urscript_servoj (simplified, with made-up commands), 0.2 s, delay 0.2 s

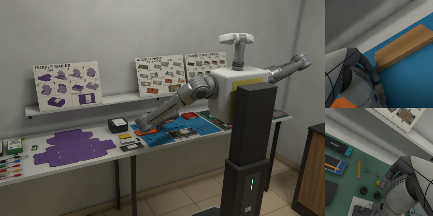R joints 23 105 -64 136 18 -44 99, 459 -461 153, 0 0 -100, 97 -24 0, 17, tips 16 28 122, 18 74 123, 7 47 81, -10 43 72. L joints 28 45 -59 112 10 -78 81, 587 215 6, 0 0 -100, -98 -20 0, 15, tips 16 -28 122, 18 -73 124, 7 -47 80, -11 -44 71. Torso joints 822. Base. Camera -1137 1080 896, 83 -43 -35, -45 -89 2
right: servoj([0.3953, 1.8252, -1.1200, 2.3694, 0.3116, -0.7710, 1.7200])
right: rq_move(214)
right: set_thumb([0.016, 0.028, 0.122])
right: set_index([0.018, 0.074, 0.123])
right: set_middle([0.007, 0.047, 0.081])
right: set_ring([-0.010, 0.043, 0.072])
left: servoj([0.4923, 0.7807, -1.0249, 1.9558, 0.1720, -1.3582, 1.4068])
left: rq_move(217)
left: set_thumb([0.016, -0.028, 0.122])
left: set_index([0.018, -0.073, 0.124])
left: set_middle([0.007, -0.047, 0.080])
left: set_ring([-0.011, -0.044, 0.071])
set_torso([0.822])
set_base([0.000, 0.000, 0.0000])

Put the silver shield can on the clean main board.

right: set_index([0.017, 0.074, 0.124])
left: servoj([0.4922, 0.7798, -1.0251, 1.9529, 0.1715, -1.3561, 1.4065])
left: rq_move(246)
left: set_thumb([0.017, -0.036, 0.122])
left: set_index([0.019, -0.064, 0.124])
left: set_middle([0.007, -0.047, 0.081])
set_base([0.000, 0.000, -0.0001])
